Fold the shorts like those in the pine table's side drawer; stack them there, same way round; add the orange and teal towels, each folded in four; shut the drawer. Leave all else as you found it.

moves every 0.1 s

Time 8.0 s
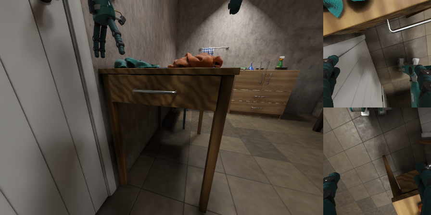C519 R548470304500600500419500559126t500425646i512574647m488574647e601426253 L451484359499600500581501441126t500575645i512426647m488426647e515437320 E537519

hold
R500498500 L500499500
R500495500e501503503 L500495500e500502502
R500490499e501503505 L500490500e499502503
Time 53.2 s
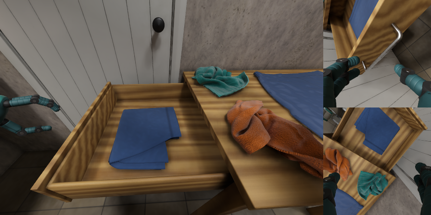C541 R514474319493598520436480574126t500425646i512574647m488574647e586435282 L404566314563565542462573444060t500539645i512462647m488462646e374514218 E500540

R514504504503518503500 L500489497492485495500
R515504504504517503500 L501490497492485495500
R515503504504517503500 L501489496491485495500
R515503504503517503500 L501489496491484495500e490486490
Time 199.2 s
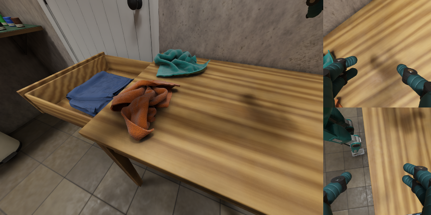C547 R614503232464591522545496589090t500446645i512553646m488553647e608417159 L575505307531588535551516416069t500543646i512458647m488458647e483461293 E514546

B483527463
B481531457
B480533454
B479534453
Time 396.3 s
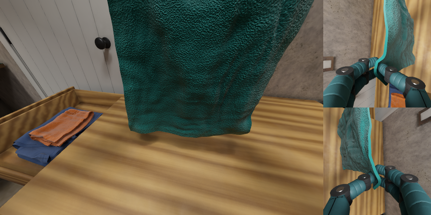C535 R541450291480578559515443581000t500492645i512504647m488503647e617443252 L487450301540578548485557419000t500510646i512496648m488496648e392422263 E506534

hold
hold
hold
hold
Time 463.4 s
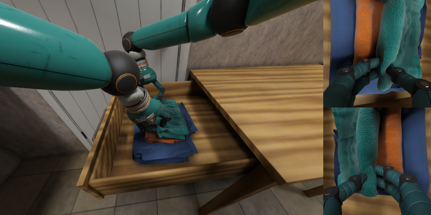C541 R491573346530592475405527487006t500478644i512500645m488501645e537498327 L495574312523592531595472514006t500522645i512499645m488498645e438483246 E457540

hold
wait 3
R499500500t500524489i500483490m500484491 L500499500500500501500t500474488i500518490m500517490
Rt500515495i500496496m500496497 Lt500484494i500505496m500505496
R498499500500500501500t500499500i500518501m500518502 L499499499500500501500t500501499i500482501m500483501
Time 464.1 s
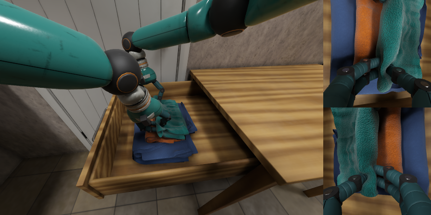C541 R490573346530592475405527487006t500478644i512500645m488501645e537498327 L495573312522593531595473513006t500522645i512499645m488498645e438482246 E457540

R498498500t500488501i500527501m500524502 L497499499500500501500t500512500i500473501m500476501
R498498500500500501500t500485501i500525501m500530501 L497498500500500501500t500515501i500475501m500470501
R497498499499500502500i500522500 L497498500500500501500t500513501i500479500m500478500
R497498499t500495501i500512500m500511500 L497498500500500502500t500505501i500489500m500489500
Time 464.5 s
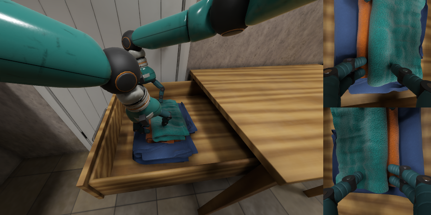C541 R489572345527593474404525487048t500465645i512529647m488531647e537497327 L494573312520593531596475513048t500534645i512471647m488469647e438481246 E457540

R498498500500500501500t500499500i500505500m500503500 L497498500t500501500m500497500
R498498500500500502500t500501500 L498498500499500502500
R498498500 L498498500
R498499500500500501500 L498498499500500501500
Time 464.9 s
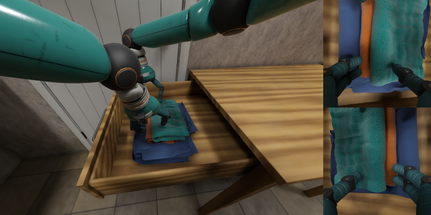C541 R488571345525593474404523487053t500464645i512534647m488534647e538497327 L493572312518594530596477513053t500535645i512466647m488465647e438480246 E457540

R497498500500500502500 L497498499500500501500
R497498499 L497499500500500502500
L499499500
R499500500
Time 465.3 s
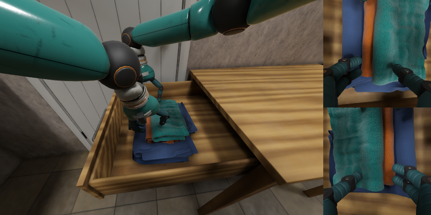C541 R487570345524594474403521487052t500465645i512534647m488534647e538497328 L492571312516594530597479514053t500535645i512466647m488465647e438479246 E457540

R499500500
hold
hold
R500495500t500496500i500504500m500504500 L500492500
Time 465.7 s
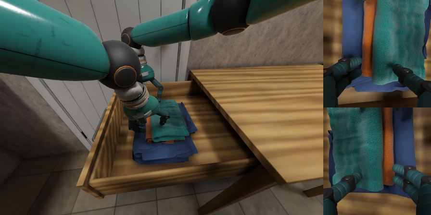C541 R487570345524594474403521487052t500465645i512534647m488534647e538497327 L492571312516594530597479514053t500535645i512466647m488465647e438479246 E457540

R500490500t500487500i500513500m500512500 L499484500
R500483500t500480500i500521500m500520500 L498476500
R501480500t500475500i500525500m500525500e506488506 L498474500500501500500e493480500
R501478500t500474500i500524500m500524500 L496476500501505501500e493481499
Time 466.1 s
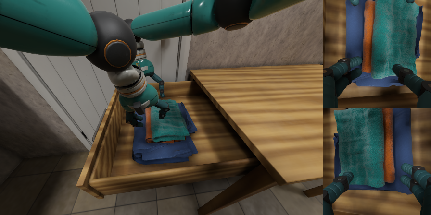C541 R487564345524594474403521487091t500445646i512554647m488553647e540494329 L491562312516594530597479513053t500535645i512466647m488465647e435473246 E457540

R503479499t500482500i500520499m500520499 L493482500501509501500e491486497
R505480498500500501500t500491500 L490488500502511501500
R506480497t500494499 L488492501503511502500
R509481496501500502500t500497499m500502500 L488493500503512502500
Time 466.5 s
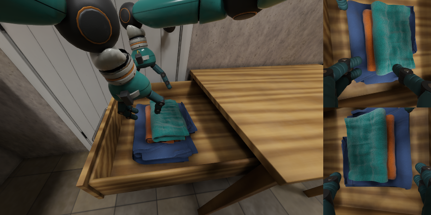C541 R489555344523594474403520487126t500426646i512574646m488573646e545490332 L487556312518593531598481498053t500535645i512466647m488465647e431468244 E457540

R511482495502500503500 L488494500502512502500
R513483494502500503500 L488494500502512502500
R514484493501500503500 L488494501502512502500
R515485493501500503500 L488494501503512502500
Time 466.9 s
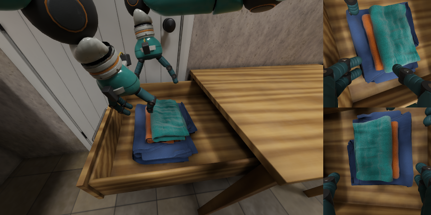C541 R494548342518596477402516487126t500425645i512574646m488574646e555486334 L482553312521593531597485479053t500535645i512466647m488465647e427467242 E457540

R515484493502500503500 L488494500503512502500
R515484494502500503500 L488493500502512502500
R515484493501500504500 L489493500502512502500
R515484493501499504500 L488494501502512502500
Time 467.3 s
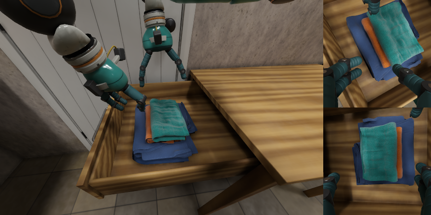C541 R500541339513597480401511487126t500425645i512574646m488574646e566483334 L477550312524592531592489462053t500535645i512466647m488465647e422467239 E457540

R515484493502499503500 L488494501502512502500
R515484493502500503500 L488494500503512502500
R515485493501500503500 L488493500503512502500
R515485493501500503500 L489493501502512502500e494498495
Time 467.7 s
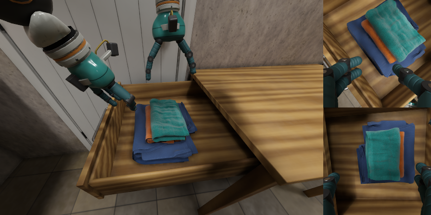C541 R507534336508598483401506487126t500425645i512574646m488574646e576478334 L472548312526592530584494446053t500535645i512466647m488465647e419467236 E457540

R515485493502500503500 L488493501502512502500e494498495
R515484493502500503500 L488494501503512502500e494499494
R514484493501499503500 L488494500503512502500
R512488495501499503500 L490495500502510501500
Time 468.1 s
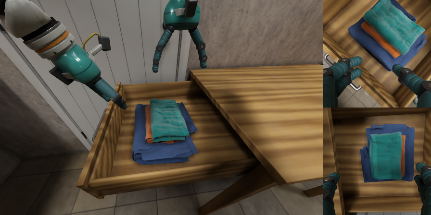C541 R513528333503599485401501486126t500425645i512574646m488574646e586472331 L467545313529591529573499431053t500535645i512466647m488465647e416466234 E457540

R508492496501500502500 L494497500501507501500
R504496498 L497498501
hold
hold
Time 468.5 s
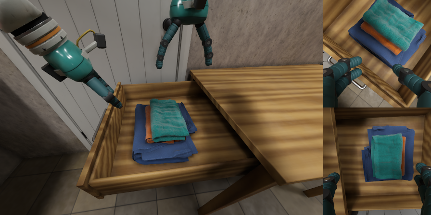C541 R515525332502599486401500486126t500425645i512574646m488574646e589469330 L465544313529591528568500427053t500535645i512466647m488465647e416467233 E457540

L500500500
R500499500
L499500499
L498500499 B500500498
L497500499 B500500496
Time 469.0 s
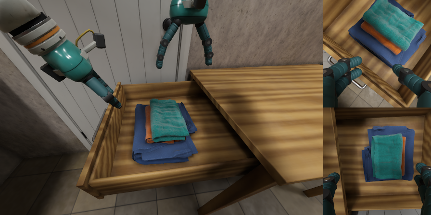C541 R515525332502599486401500486126t500425645i512574646m488574646e589469330 L465544312529591528568500427053t500535645i512466647m488465647e415467233 E457540

L497500498500499500500 B500500495
L496500497500498500500 B500500494
L494500497 B500500492
L493500497500498500500 B500500491
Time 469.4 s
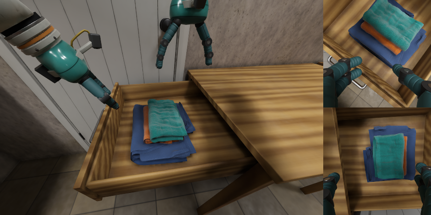C541 R515525332502599486401500486126t500425645i512574646m488574646e589469330 L463544311529591528570500428053t500535645i512466647m488465647e414466231 E457540

L493500496500498500500 B500500490
L492500495500498500500 B500500488
L491500494500497500500 B500500487
L490501494500497500500 B500500486
